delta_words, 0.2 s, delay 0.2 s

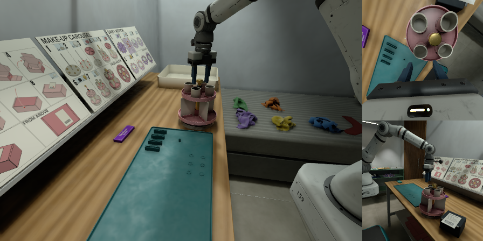R 89 238 772, 0 100 0, 90 0 44, 53. Camera 483, 1 50 87, 100 -2 0

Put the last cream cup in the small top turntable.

R right 50 up 24 near 65 tipaway 0
